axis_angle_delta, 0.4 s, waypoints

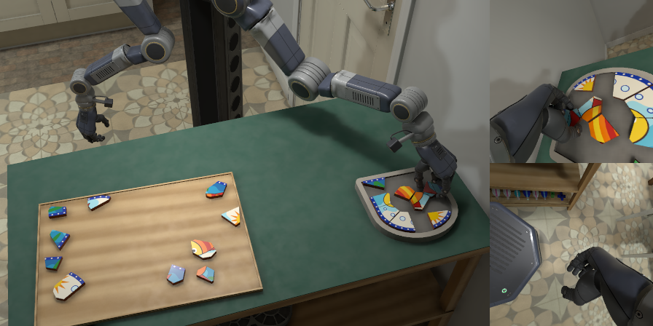R 171 -294 545, -56 0 -83, 83 0 -56, 32, tips 15 23 124, 21 70 125, 4 70 125, -12 70 122, -28 73 109. L 177 816 855, 1 0 -100, -20 -98 0, 23, tips 15 -21 124, 15 -73 125, 6 -44 73, -10 -42 62, -21 -39 57. Base. Camera 1218 882 1984, -59 -34 -74, -48 87 -2

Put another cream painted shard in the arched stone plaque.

right position: 0.0 0.0 0.0; gripper: 3.1; thumb: 0.0 -0.1 0.0; index: 0.0 0.0 0.0; middle: 0.0 0.0 0.0; ring: 0.0 0.0 0.0; little: 0.0 0.0 0.0
left position: 0.0 0.1 0.7; rotation: -0.46 0.46 0.76 0.1; gripper: 2.3; thumb: 0.0 0.0 0.0; index: 0.0 0.0 0.0; middle: 0.0 0.0 0.1; ring: 0.0 0.1 0.2; little: 0.0 0.0 0.2
base: 0.0 0.0 0.0
